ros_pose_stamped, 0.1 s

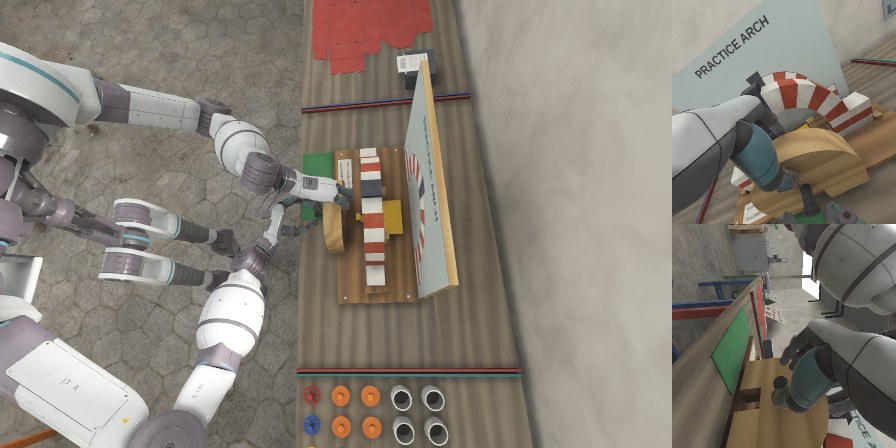R 561 55 117, 82 31 -49, -12 92 38, 47, tips 21 24 153, 30 92 155, 6 91 154. L 650 51 181, 23 -1 -97, -97 3 -23, 53, tips 22 -14 153, 30 -87 155, 5 -87 155. Base. Camera 745 -274 1024, -10 30 -95, 99 -2 -11
right_pose: {position: {x: 0.5609, y: 0.0550, z: 0.1174}, orientation: {x: 0.038, y: 0.862, z: 0.198, w: 0.465}}
right_gripper: {position: 0.0468}
right_thumb: {thumb_x: 0.0212, thumb_y: 0.0242, thumb_z: 0.1529}
right_index: {index_x: 0.0296, index_y: 0.0916, index_z: 0.1548}
right_middle: {middle_x: 0.0056, middle_y: 0.0914, middle_z: 0.1542}
left_pose: {position: {x: 0.6495, y: 0.0506, z: 0.1815}, orientation: {x: -0.692, y: 0.713, z: -0.084, w: 0.082}}
left_gripper: {position: 0.0529}
left_thumb: {thumb_x: 0.0216, thumb_y: -0.0138, thumb_z: 0.1533}
left_index: {index_x: 0.0297, index_y: -0.0867, index_z: 0.1552}
left_middle: {middle_x: 0.0054, middle_y: -0.0874, middle_z: 0.1547}
base: {forward: 0.0000, left: 0.0000, turn_left: 0.000}

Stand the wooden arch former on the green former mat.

right_pose: {position: {x: 0.5459, y: 0.0546, z: 0.1214}, orientation: {x: 0.038, y: 0.862, z: 0.198, w: 0.465}}
right_gripper: {position: 0.0476}
right_thumb: {thumb_x: 0.0214, thumb_y: 0.0233, thumb_z: 0.1534}
right_index: {index_x: 0.0296, index_y: 0.0919, index_z: 0.1549}
right_middle: {middle_x: 0.0056, middle_y: 0.0912, middle_z: 0.1542}
left_pose: {position: {x: 0.6492, y: 0.0503, z: 0.1812}, orientation: {x: -0.691, y: 0.713, z: -0.084, w: 0.083}}
left_gripper: {position: 0.0363}
left_thumb: {thumb_x: 0.0226, thumb_y: -0.0318, thumb_z: 0.1513}
left_index: {index_x: 0.0297, index_y: -0.0767, index_z: 0.1522}
left_middle: {middle_x: 0.0054, middle_y: -0.0834, middle_z: 0.1526}
base: {forward: 0.0001, left: 0.0000, turn_left: 0.000}
